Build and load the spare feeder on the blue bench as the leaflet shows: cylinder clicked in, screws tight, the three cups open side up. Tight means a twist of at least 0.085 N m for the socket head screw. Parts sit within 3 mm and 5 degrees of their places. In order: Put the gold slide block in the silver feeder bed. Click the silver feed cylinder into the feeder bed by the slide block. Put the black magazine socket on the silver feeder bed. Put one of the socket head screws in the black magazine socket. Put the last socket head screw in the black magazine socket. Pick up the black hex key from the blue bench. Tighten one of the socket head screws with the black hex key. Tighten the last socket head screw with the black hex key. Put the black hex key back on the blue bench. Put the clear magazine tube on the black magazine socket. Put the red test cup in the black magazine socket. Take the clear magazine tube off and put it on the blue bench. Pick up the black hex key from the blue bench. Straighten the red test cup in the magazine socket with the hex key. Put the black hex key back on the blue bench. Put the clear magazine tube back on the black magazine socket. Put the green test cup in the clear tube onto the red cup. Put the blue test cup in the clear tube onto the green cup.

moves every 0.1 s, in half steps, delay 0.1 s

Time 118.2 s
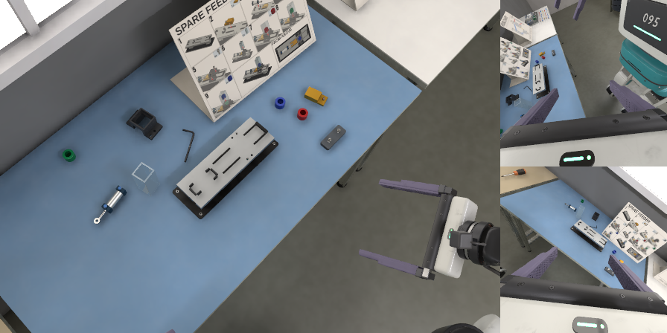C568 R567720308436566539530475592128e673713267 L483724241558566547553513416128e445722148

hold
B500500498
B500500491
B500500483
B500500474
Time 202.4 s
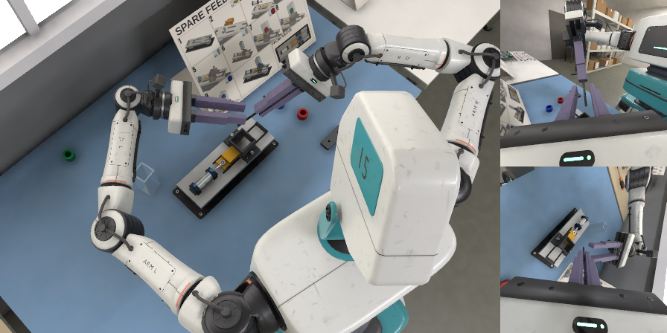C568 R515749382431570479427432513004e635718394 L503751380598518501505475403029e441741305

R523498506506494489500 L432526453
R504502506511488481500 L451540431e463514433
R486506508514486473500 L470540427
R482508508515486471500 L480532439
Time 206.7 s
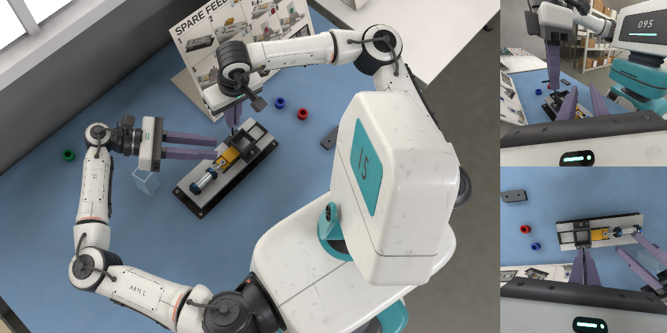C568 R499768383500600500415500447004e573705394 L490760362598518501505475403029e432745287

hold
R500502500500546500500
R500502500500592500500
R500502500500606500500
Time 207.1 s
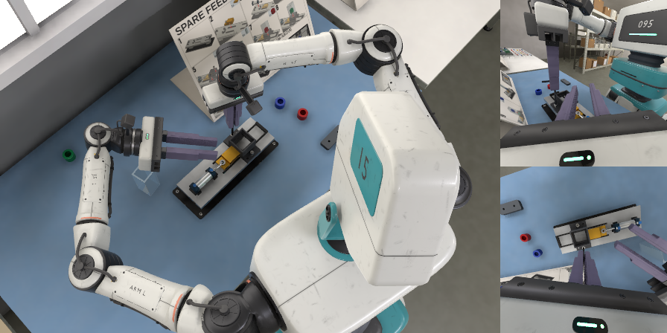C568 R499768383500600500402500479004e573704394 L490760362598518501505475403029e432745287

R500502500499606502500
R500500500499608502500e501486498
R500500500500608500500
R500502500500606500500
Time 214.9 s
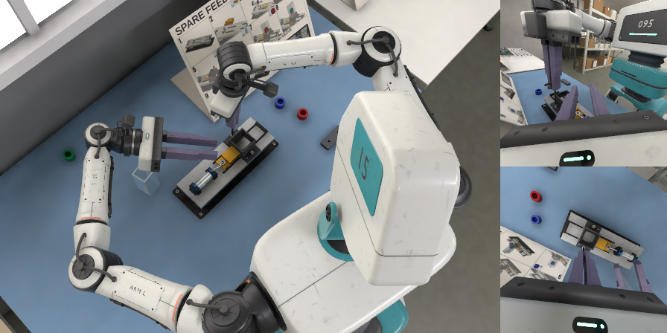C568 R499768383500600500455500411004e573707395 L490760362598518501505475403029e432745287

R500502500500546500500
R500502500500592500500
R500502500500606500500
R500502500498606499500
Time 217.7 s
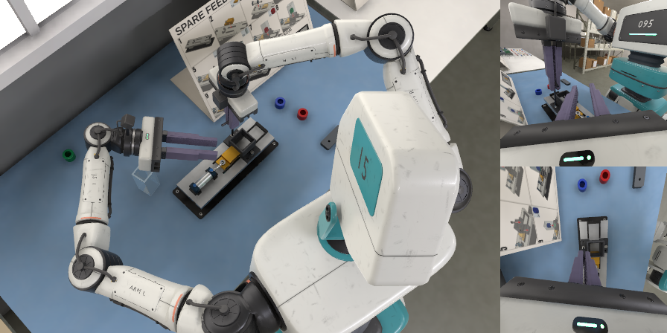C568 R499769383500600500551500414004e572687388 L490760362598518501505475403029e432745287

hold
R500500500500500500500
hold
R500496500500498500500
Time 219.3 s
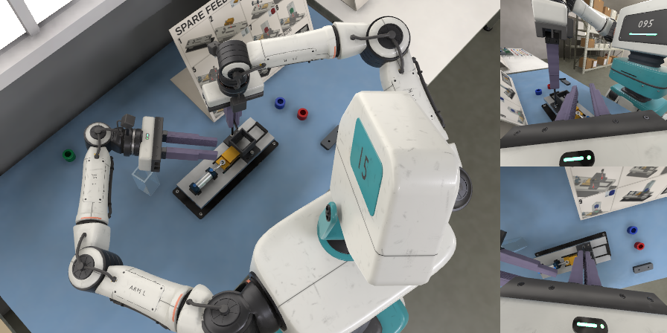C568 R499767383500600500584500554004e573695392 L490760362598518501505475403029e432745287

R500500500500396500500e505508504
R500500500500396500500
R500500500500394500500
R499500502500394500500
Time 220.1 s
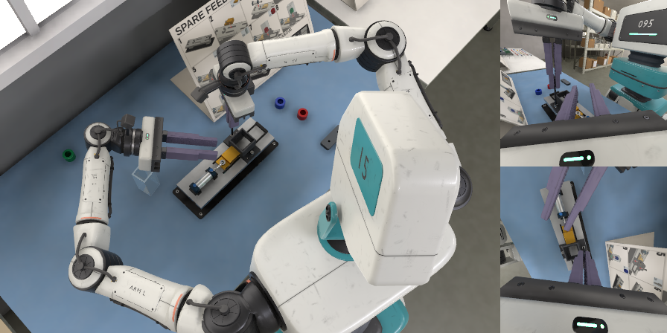C568 R499767383500600500442500582004e574701394 L490761362598518501505475403029e432745287

R500500500500394500500
R500500500500394500500
R499500502501396498500e498504499
R500500500501396498500
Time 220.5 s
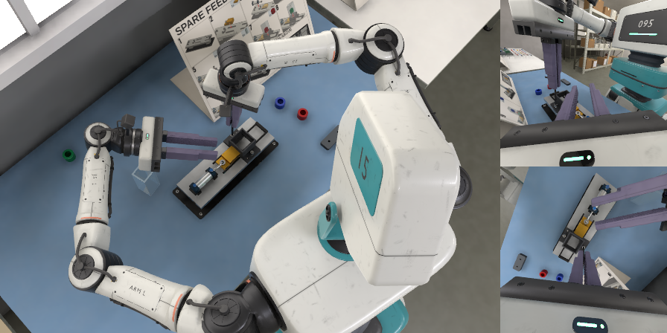C568 R499767383500600500401500515004e573704394 L490761362598518501505475403029e432745287

R498500499500394500500
R498500499500394500500
R500500500500396500500
R500500500500396500500
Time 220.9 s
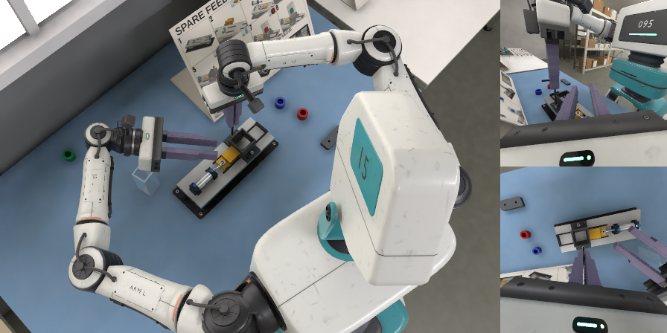C568 R499767383500600500421500438004e573706394 L490760362598518501505475403029e432745287

R500500500500402500500
R500500500500440500500
R500500500502480501500
hold
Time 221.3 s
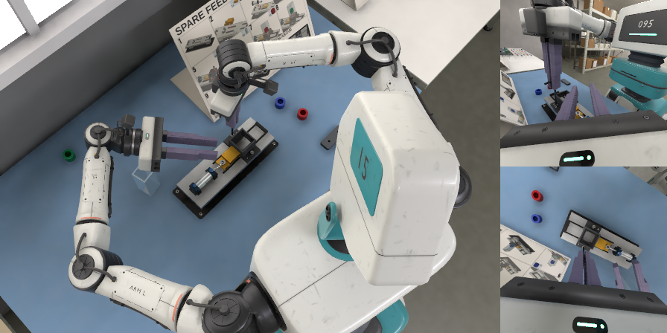C568 R499767383500600500458500409004e573707395 L490760362598518501505475403029e432745287

R500500500500500500500
hold
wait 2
R502502501
R502504501
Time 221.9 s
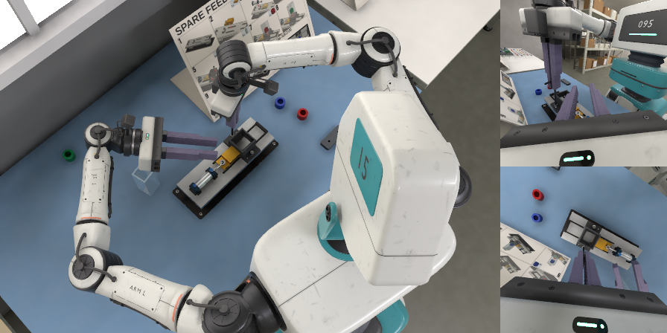C568 R499767383500600500458500409004e573707395 L490760362598518501505475403029e432745287

R502504501
R500506500
R500506500
R500504500
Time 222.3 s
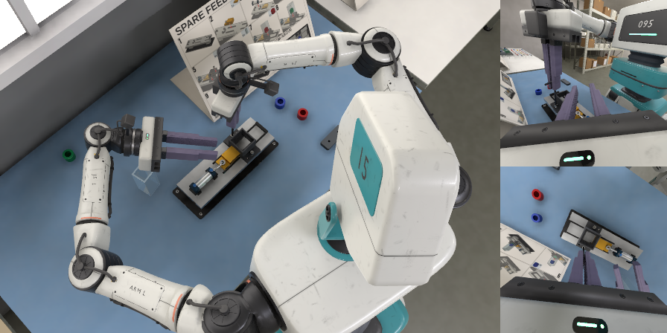C568 R499768383500600500458500409004e573708395 L490760362598518501505475403029e432745287

hold
hold
R500502500501544498500
R500502500500590500500e501486498
R502502501500604500500
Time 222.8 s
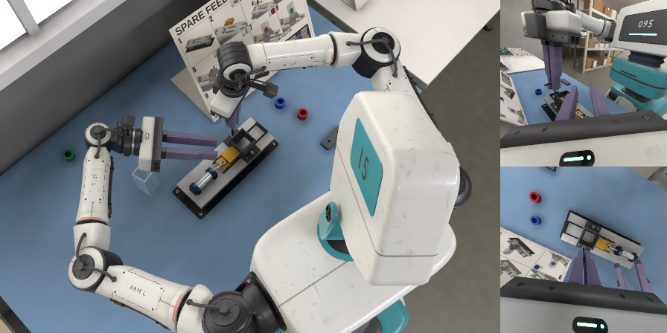C568 R499769383500600500438500422004e573706395 L490760362598518501505475403029e432745287

R502502501498606499500
R500502500498606499500
R501502498500606500500
R501502498500606500500
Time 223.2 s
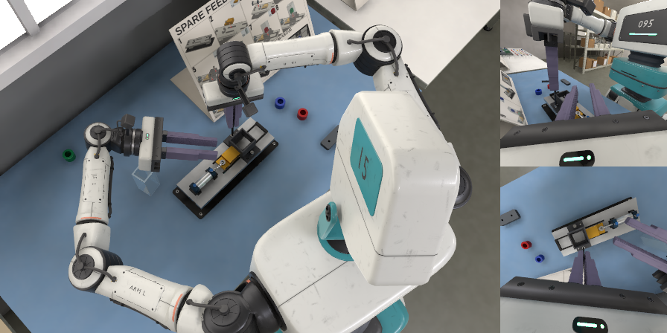C568 R499769383500600500400500492004e573705394 L490761362598518501505475403029e432745287

R500502500498606499500
R500502500498606499500
R501502498500606500500e503484497
R501502498500606500500
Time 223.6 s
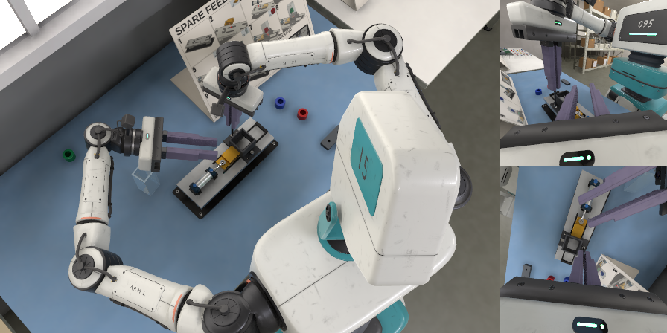C568 R499769383500600500426500567004e573702394 L490761362598518501505475403029e432745287

R500500500500606500500
R500500500500606500500
R500500500500608500500
R500500500500608500500
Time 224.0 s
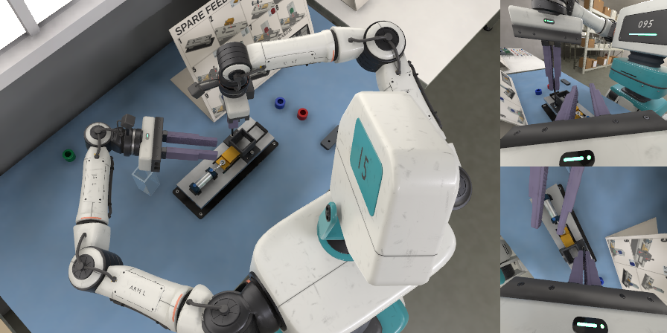C568 R499769383500600500498500600004e574700393 L490760362598518501505475403029e432745287

R500500500500606500500
R500500500500604500500
R500500500500606500500e500480494
R500500500500606500500
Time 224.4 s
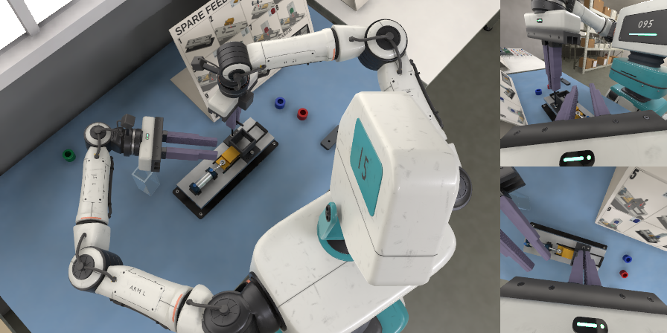C568 R499769383500600500572500569004e574697392 L490760362598518501505475403029e432745287

R500500500500606500500
R500500500501606498500
R500500500501606498500
R500500500502606501500
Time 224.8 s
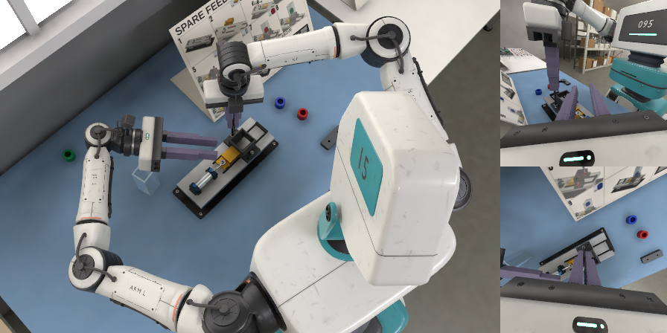C568 R499769383500600500600500495004e573693391 L490761362598518501505475403029e432745287

R502500501502606501500
R502500501500606500500
R500500500499598497500
R500500500501560498500
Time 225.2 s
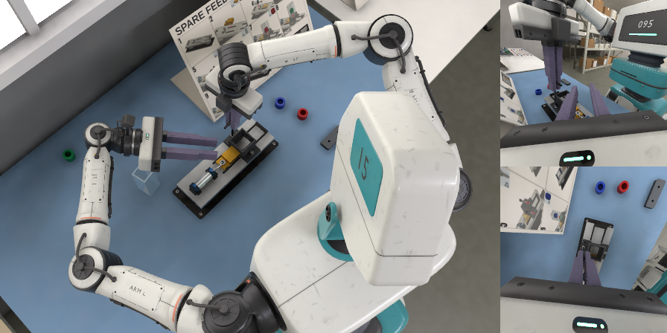C568 R499769383500600500565500424004e573690389 L490761362598518501505475403029e432745287

R502500501501520498500
hold
R502500501500500500500
hold
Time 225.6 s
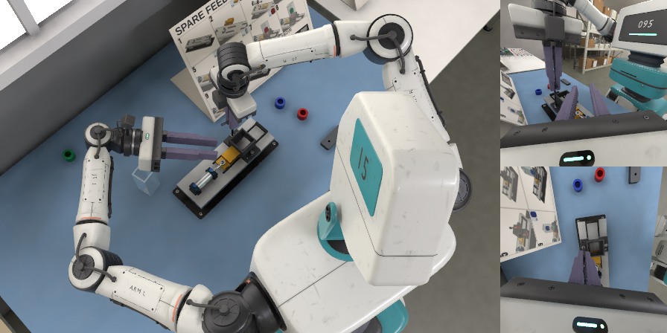C568 R499769383500600500551500414004e573689389 L490761362598518501505475403029e432745287

hold
R500496500501498498500
R500492500501496498500
R500490500501492498500
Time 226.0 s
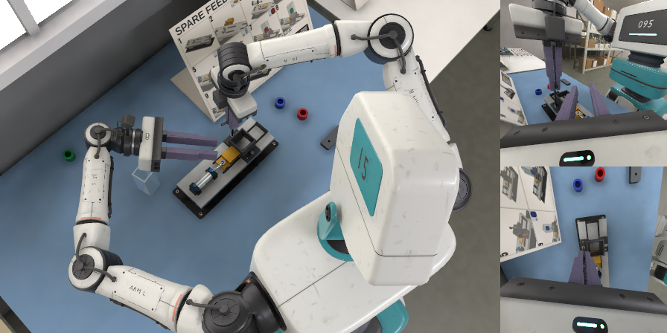C568 R499768383500600500552500414004e573689389 L490761362598518501505475403029e432746287

R502494501500482500500
R500498500500448500500e503502503
R500500500500412500500
R499500497500398500500
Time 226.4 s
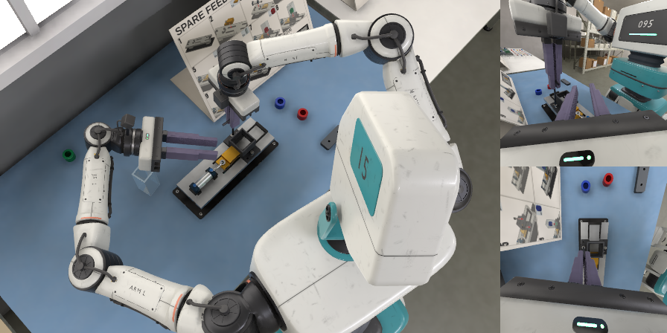C568 R499767383500600500575500433004e573690390 L490760362598518501505475403029e432745287

R500502500500396500500
R500500500500396500500
R500500500500396500500
R500500500500396500500
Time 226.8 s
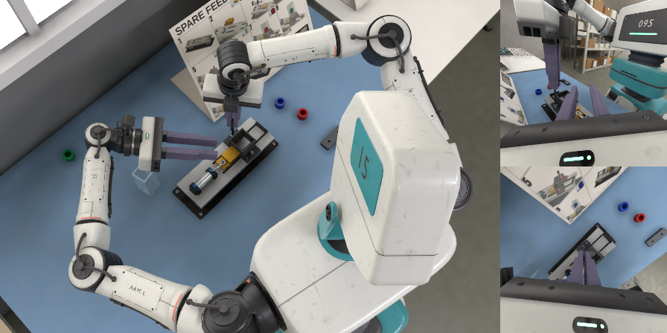C568 R499767383500600500600500507004e574694392 L490761362598518501505475403029e432745287

R502502501500396500500
R499500502500396500500
R500500500500394500500
R500500500500394500500
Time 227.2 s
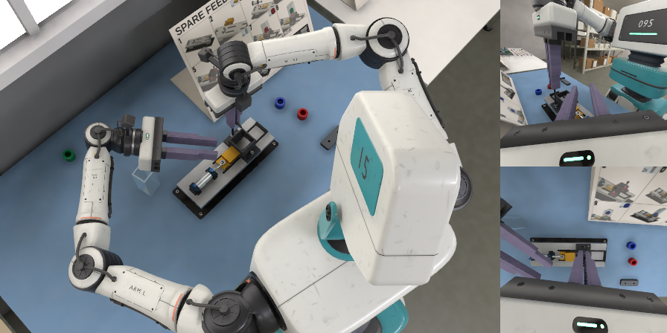C568 R499767383500600500564500577004e574698393 L490761362598518501505475403029e432745287

R500500500500396500500e501508503
R499500502500396500500
R500500500500394500500
R500500500500394500500
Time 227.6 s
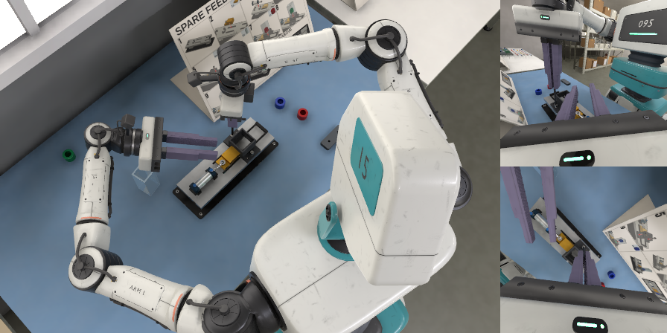C568 R499767383500600500488500599004e574701394 L490761362598518501505475403029e432745287

R500500500500396500500
R500500500500396500500
R500500500500396500500
R500500500501394498500
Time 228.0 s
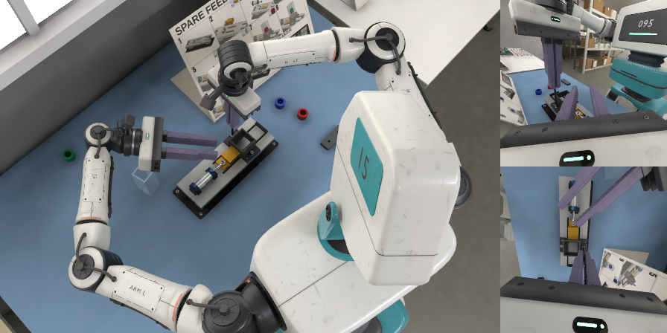C568 R499767383499600500420500560004e574704394 L490760362598518501505475403029e432745287

R500500500501394498500
R498500499500396500500e498502499
R500500500500396500500
R500500500500394500500
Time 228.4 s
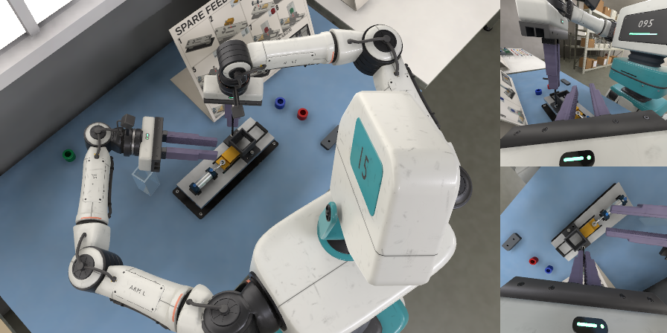C568 R499767383500600500401500483004e573705394 L490761362598518501505475403029e432745287

R500502500500394500500
R500500500500396500500
R501500498500404500500
R500500500502440501500
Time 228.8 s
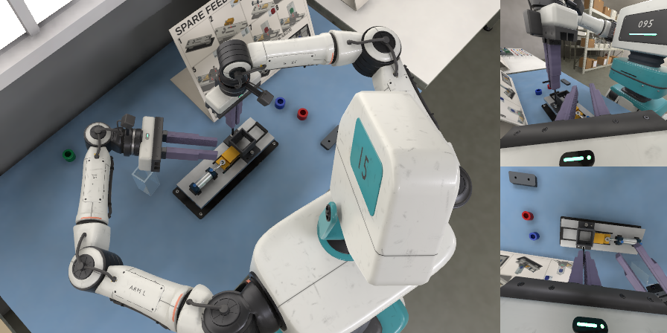C568 R499767383500600499444499417004e573707395 L490760362598518501505475403029e432745287

R500500500502478501500
hold
hold
hold
R497500501
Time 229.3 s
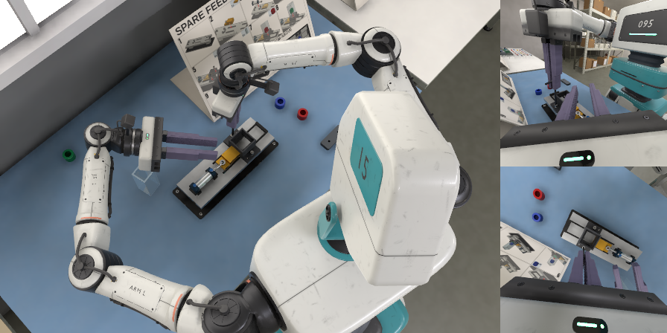C568 R499768383500600500460500409004e573708395 L490761362598518501505475403029e432745287

R497502501
R500506500
R500508500
R500506500
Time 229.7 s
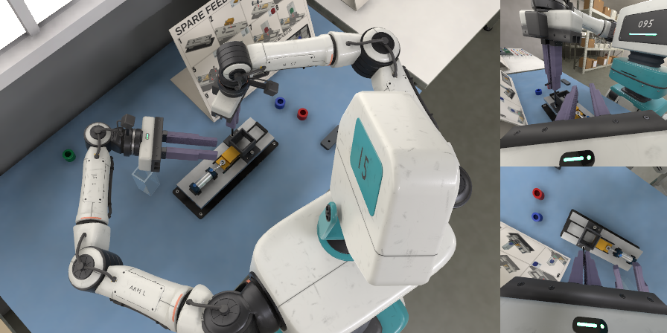C568 R499769383500600500460500409004e573708395 L490760362598518501505475403029e432745287

hold
R500502500
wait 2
R500502500500546500500
R500502500500592500500
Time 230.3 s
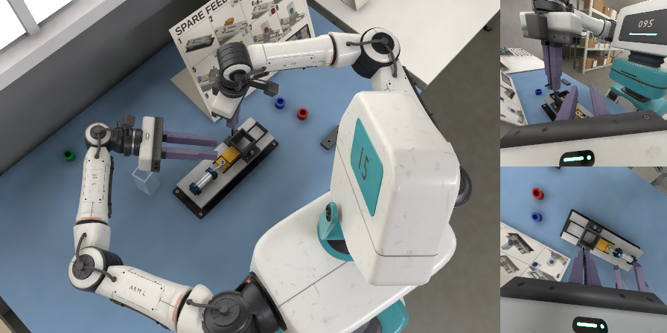C568 R499769383500600500447500415004e573708395 L490760362598518501505475403029e432745287

R500502500498604499500
R500500500498604499500e501488498
R500500500500606500500
R500500500500608500500
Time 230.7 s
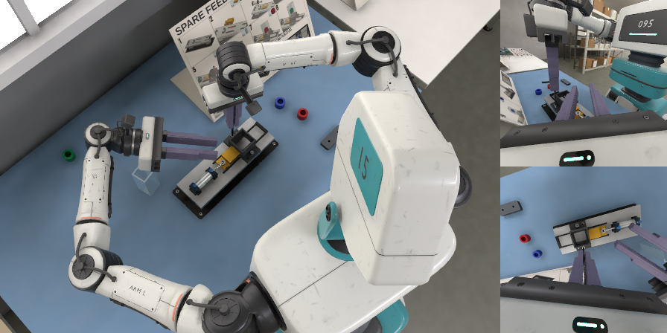C568 R499769383500600500402500480004e573706394 L490760362598518501505475403029e432745287

R500500500500606500500
R500500500499606502500
R500500500499606502500
R500500500500606500500
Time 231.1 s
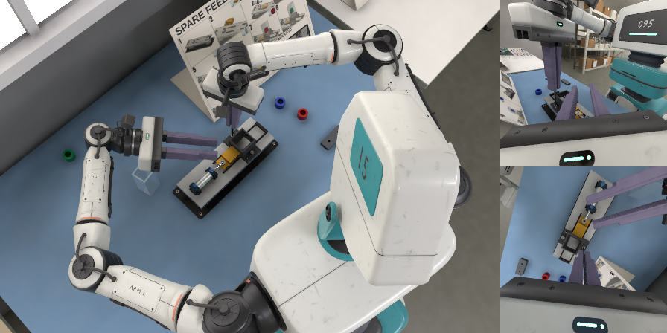C568 R499769383500600500419500558004e574704394 L490760362598518501505475403029e432745287

R500500500500606500500e501482496
R500500500500606500500
R500500500499606502500
R500500500500606500500
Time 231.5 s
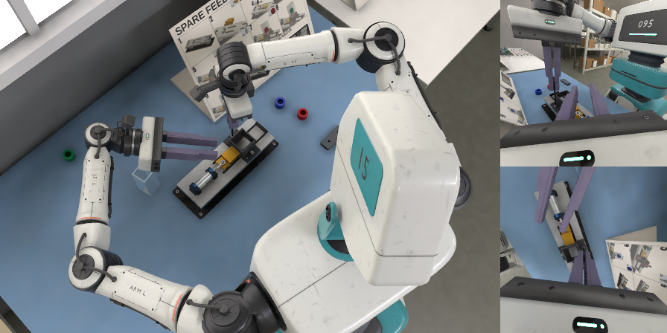C568 R499769383500600500487500599004e574701394 L490761362598518501505475403029e432745287

R500500500500608500500
R500500500500608500500
R500500500500606500500
R500500500500606500500
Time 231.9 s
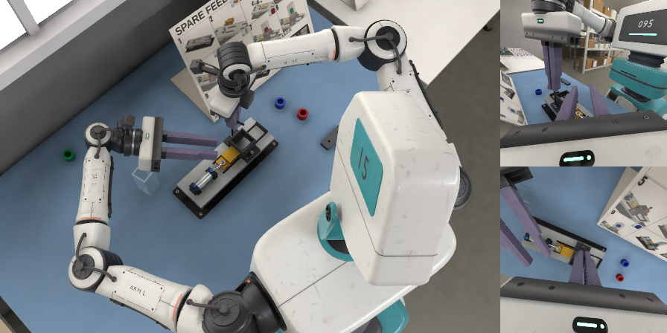C568 R499769383500600500564500577004e574699393 L490760362598518501505475403029e432745287

R500500500500606500500
R500500500502606501500e498478493
R500500500502606501500
R500500500500606500500
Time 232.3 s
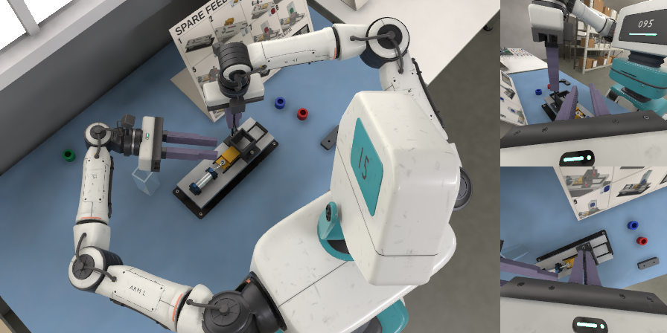C568 R499769383500600500600500505004e574695392 L490760362598518501505475403029e432745287

R500500500500606500500
R500500500501608498500
R500500500501608498500
R500500500500598500500
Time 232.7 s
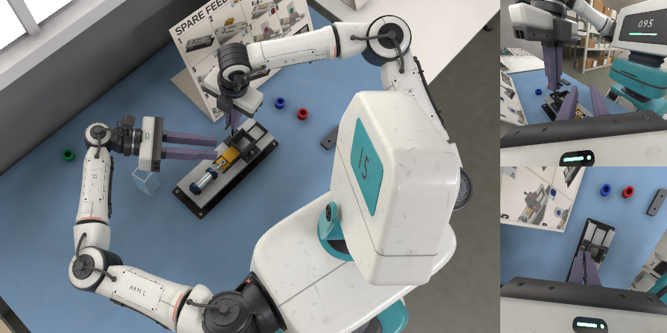C568 R499769383500600500572500430004e573692390 L490761362598518501505475403029e432745287

R500500500500560500500
hold
R500500500500504500500
hold
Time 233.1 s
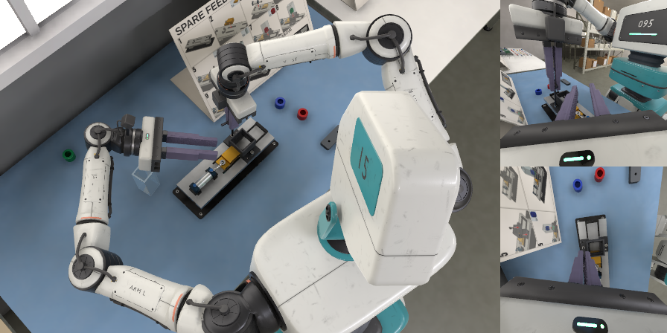C568 R499769383500600500550500413004e573691390 L490761362598518501505475403029e432745287

hold
R500496500498498499500
R500492500498496499500
R500490500500492500500
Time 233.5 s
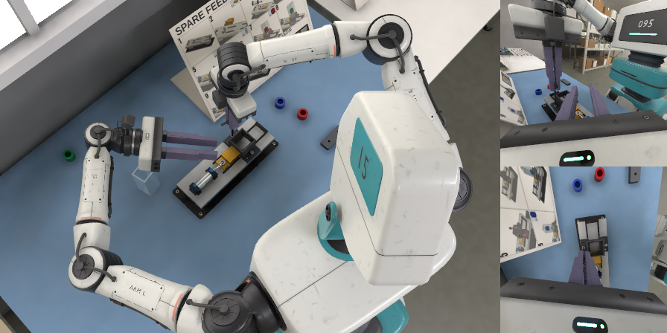C568 R499768383500600499551500414004e573691390 L490761362598518501505475403029e432745287

R500494500502482501500
R500498500500446500500
R500500500500412500500e500510504
R500502500500398500500
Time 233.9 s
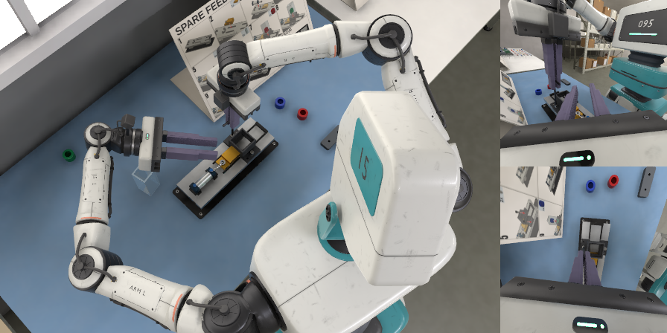C568 R499767383500600500580500441004e573692390 L490761362598518501505475403029e432745287

R500500500500396500500
R502500501500396500500
R500500500500396500500
R500502500502396501500
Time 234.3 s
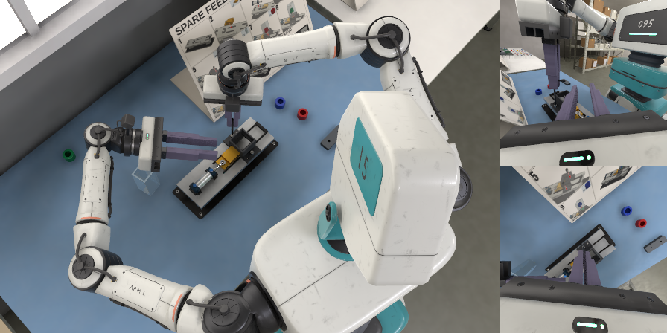C568 R499768383500600500599500517004e574696392 L490760362598518501505475403029e432745287

R500500500502394501500
R500500500500394500500
R499500502500396500500
R500500500500396500500
